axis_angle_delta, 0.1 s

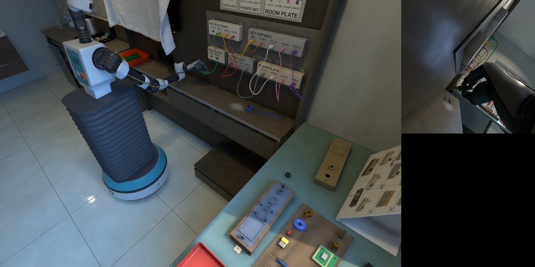R 613 -368 897, 11 -88 -47, 16 -45 88, 5, tips 15 35 124, 24 55 126, 5 56 125, -10 42 56, -22 42 51. Base. Camera -494 -1312 1643, 53 51 -68, 64 -77 -7

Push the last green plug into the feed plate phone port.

position: -0.3 1.4 3.7; rotation: -0.70 -0.71 -0.03 15.8; gripper: 0.0; thumb: 0.3 2.2 -0.8; index: -0.3 -1.2 -0.5; middle: 0.0 -1.0 -0.5; ring: 0.0 -0.1 0.1; little: 0.1 0.0 0.0
base: 0.0 0.0 0.0
